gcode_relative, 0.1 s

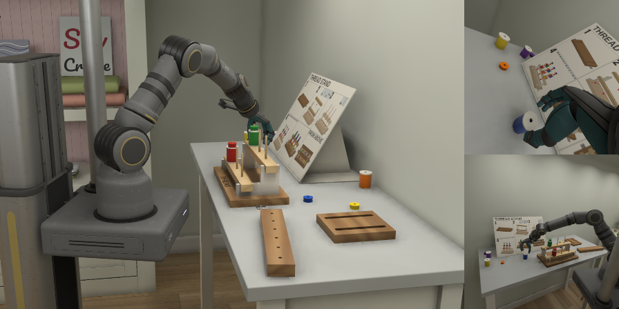R 339 494 66, 0 0 -100, 71 71 0, 47, tips 13 9 104, 20 69 106, 5 69 105. Base. Camera 455 -1139 465, -12 96 -26, 99 12 0

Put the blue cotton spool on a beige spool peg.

G91 G1 X-0.4 Y1.0 Z-6.7 A0.0 B0.0 C0.0 S45.8
M100 (thumb) -0.1 1.2 0.0
M100 (index) 0.0 -1.2 0.0
M100 (middle) 0.0 -2.0 0.0
